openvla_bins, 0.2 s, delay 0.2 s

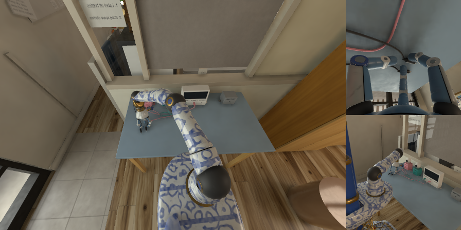R -214 80 897, 7 79 60, 23 57 -79, 27, tips 0 -22 132, 18 10 146, -18 11 147. Base. Camera 786, 0 -60 -80

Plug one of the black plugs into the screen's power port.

128 128 128 128 128 128 48 128 128 128 128 128 128 128 128 128 128 128 128
